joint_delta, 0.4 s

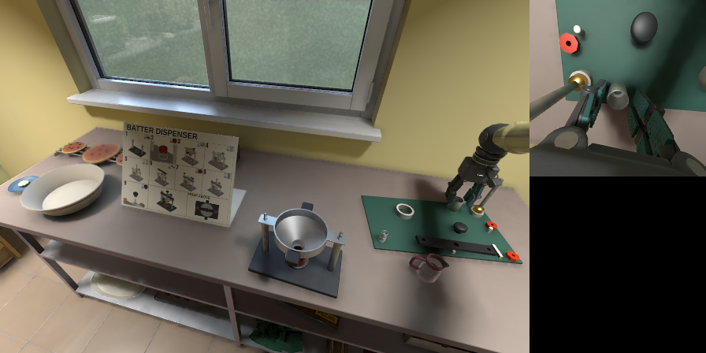R joints 114 24 22 62 -35 -59 6, 949 -393 64, 0 0 -100, -2 100 0, 46. Torso joints 604. Base. Camera 131 28 663, 73 26 -63, 34 -94 0

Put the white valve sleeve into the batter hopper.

R500500500501500500500460 B500500500
